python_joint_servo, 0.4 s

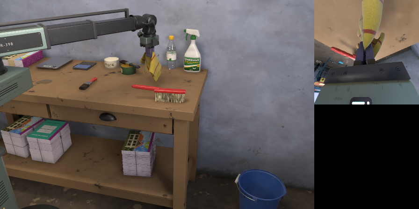R joints 39 199 195 0 -90 -99, 666 -503 1060, 0 0 -100, 87 -50 0, 3. Torso joints 773. Base. Camera -808 -958 1525, 86 24 -45, 27 -96 -2
arm.servo_j([0.684, 0.199, 0.195, -0.003, -1.570, -1.731])
arm.gripper.move(0.003)
torso.move(0.773)
base.move(0.000, 0.000, 0.000)

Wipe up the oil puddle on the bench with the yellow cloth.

arm.gripper.move(0.005)
torso.move(0.785)
